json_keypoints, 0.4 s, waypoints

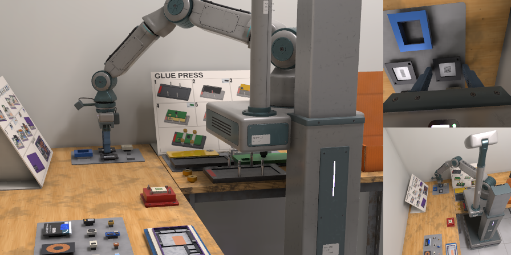R 475 472 23, 0 -1 -100, 100 -8 0, 65. Base. Camera -1507 746 460, 94 -27 -18, -28 -96 0
{"arm": {"points": [474.2, 472.3, 143.1, 432.3, 475.0, 22.9, 517.0, 468.3, 23.3]}, "base": [0.0, 0.0, 0.000]}

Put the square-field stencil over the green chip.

{"arm": {"points": [474.0, 471.7, 141.3, 438.7, 474.0, 21.1, 510.4, 468.3, 21.5]}}
